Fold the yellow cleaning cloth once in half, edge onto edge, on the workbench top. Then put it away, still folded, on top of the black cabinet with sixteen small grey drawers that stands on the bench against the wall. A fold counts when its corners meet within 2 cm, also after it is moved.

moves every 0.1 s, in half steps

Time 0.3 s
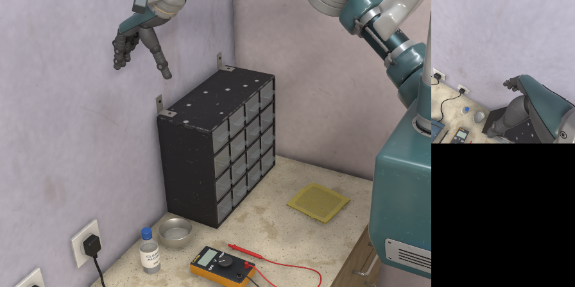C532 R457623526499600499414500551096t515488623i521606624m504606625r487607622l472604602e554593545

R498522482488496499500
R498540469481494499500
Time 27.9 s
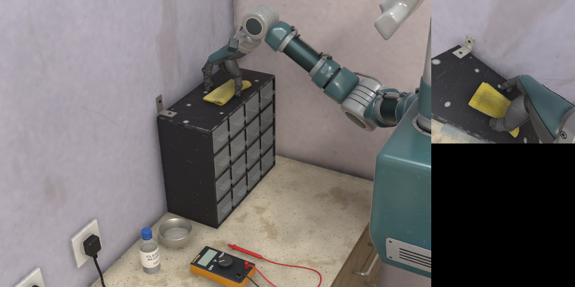C532 R494678610499600500415499552075t518504624i524592628m503596625r491538558l479538555e578669561

Rm500498500
R503496495m500494500
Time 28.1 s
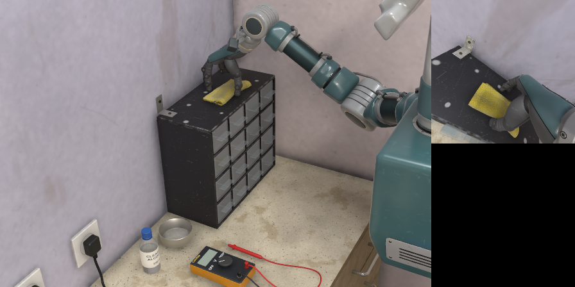C532 R494678609499600500415499552071t518504624i524585628m503595625r491538558l479538555e578669561

R502484497i500494500m501493500
R502464497
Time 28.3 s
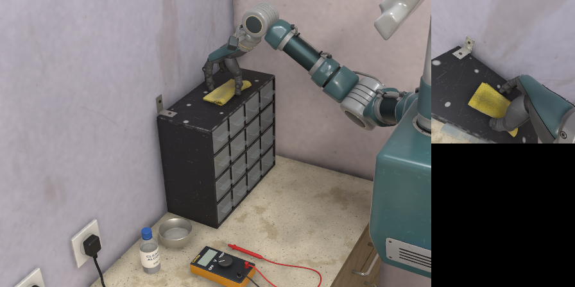C532 R494676610500600500415500552067t518504624i523581628m504591625r491538558l479538555e577669561

R503440495
R513422492
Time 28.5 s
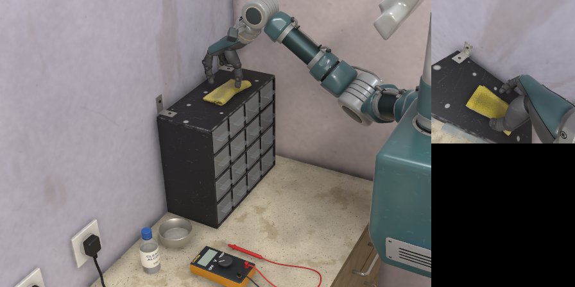C532 R494672609500600500415500552066t518504624i524580628m504590625r491538558l479538555e576666562

R530412489
R550416484
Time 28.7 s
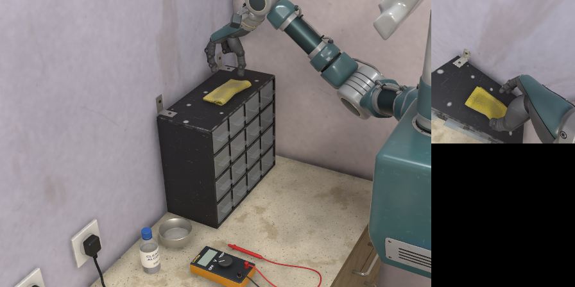C532 R496663609500600500415500552066t518504624i524580628m504590625r491538558l479538555e576662563

R570428481
R582442478
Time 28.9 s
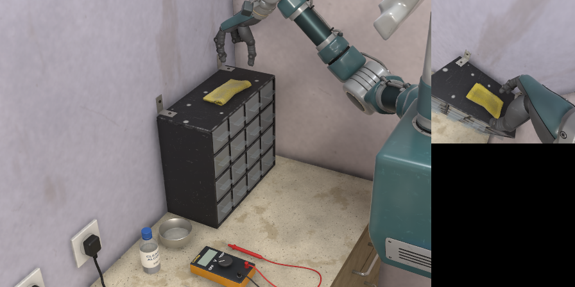C532 R505654607500600500415500552066t518504624i524580628m504590625r491538558l479538555e579660565

R587448474
R582454475
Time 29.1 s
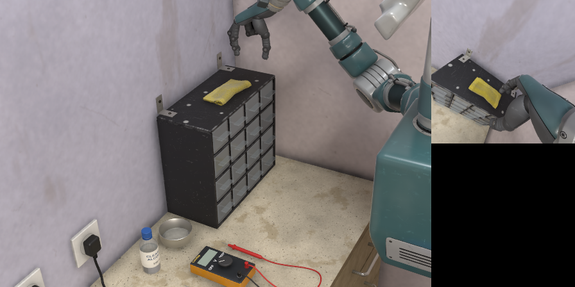C532 R514649604500600500415499552066t518504624i524580628m504590625r491538558l479538555e585660566

R567462479e555482512
R545474485e549478510
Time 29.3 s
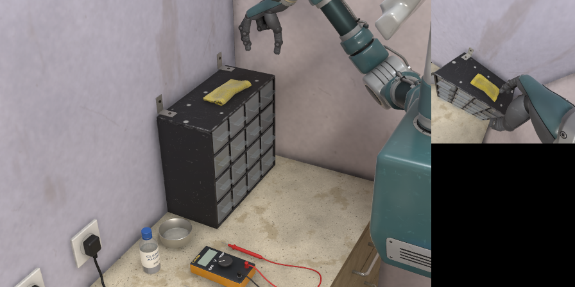C532 R520646602500600500415500552066t518504624i524580628m504590625r491538558l479538555e590658567

R523486492
hold
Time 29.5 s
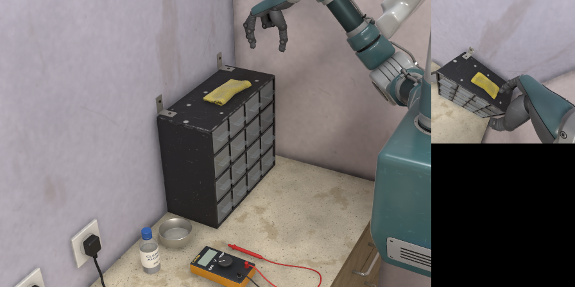C532 R522645602500600500415500552066t518504624i524580628m504590625r491538558l479538555e594656568

hold
hold
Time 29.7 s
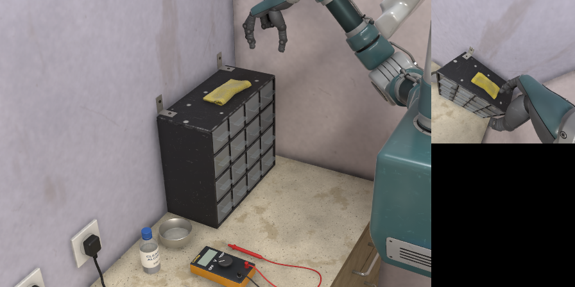C532 R521645602500600500415500552066t518504624i524580628m504590625r491538558l479538555e593656568

hold
hold
R503498495
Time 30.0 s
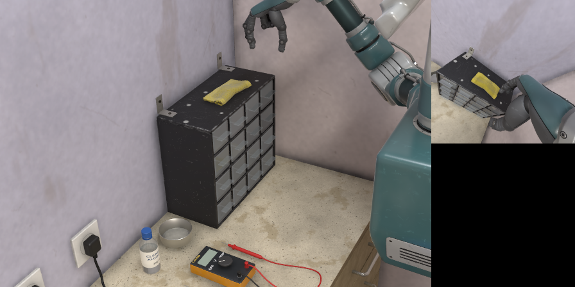C532 R521645602500600500415500552066t518504624i524580628m504590625r491538558l479538555e593656568

R503498495
R503498495
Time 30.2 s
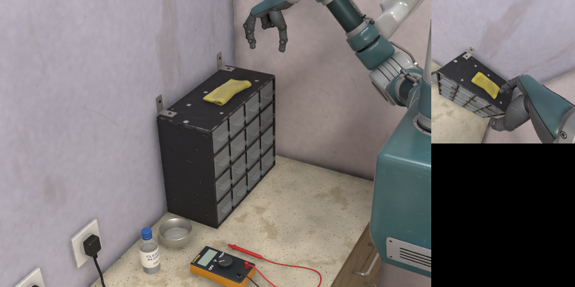C532 R522645602500600500415500552066t518504624i524580628m504590625r491538558l479538555e594657568

hold
R502498497
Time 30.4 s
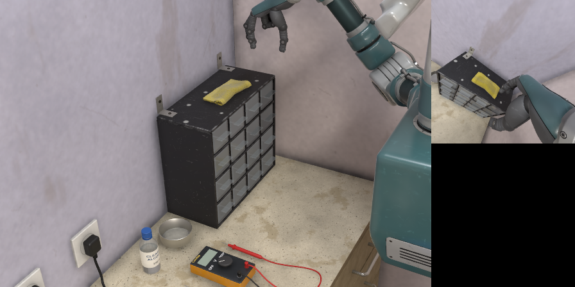C532 R522645602500600500415500552066t518504624i524580628m504590625r491538558l479538555e594657568

hold
hold
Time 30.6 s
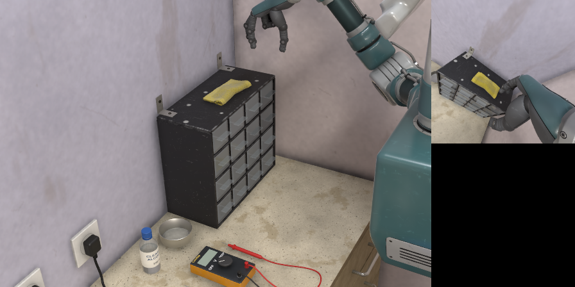C532 R522645602500600500415500552066t518504624i524580628m504590625r491538558l479538555e594656568

hold
hold
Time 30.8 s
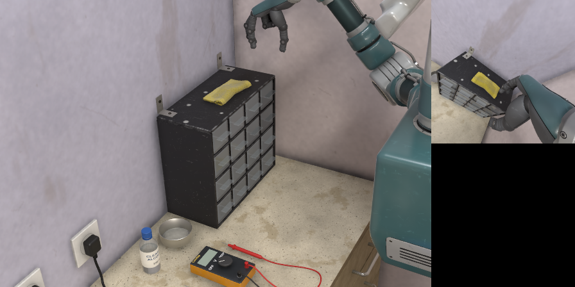C532 R522645602500600500415500552066t518504624i524580628m504590625r491538558l479538555e594656568

hold
hold
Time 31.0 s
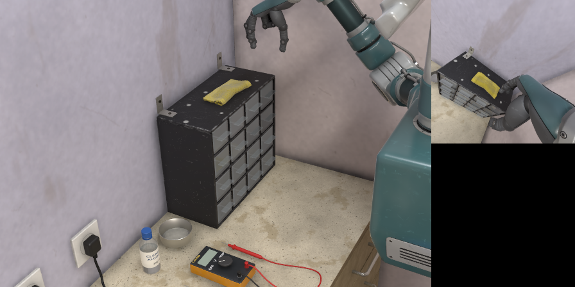C532 R522645602500600500415500552066t518504624i524580628m504590625r491538558l479538555e594656568

done
